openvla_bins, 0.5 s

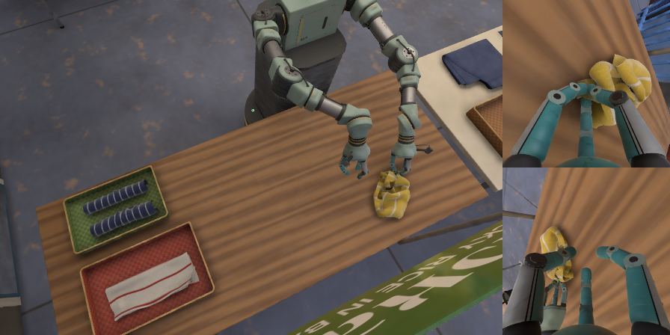R 408 17 1135, 19 73 66, -37 -57 74, 36, tips 0 -26 147, 23 13 147, -23 13 147. L 654 22 1267, 11 87 48, 14 46 -88, 0, tips 0 8 148, 7 -1 148, -8 -5 149. Base. Camera 1203, 1 -37 -93

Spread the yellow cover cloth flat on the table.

128 128 128 128 128 128 65 128 128 128 128 128 128 128 128 128 127 118 119 128 128 128 38 128 126 127 126 129 126 130 129 125 128 128 128
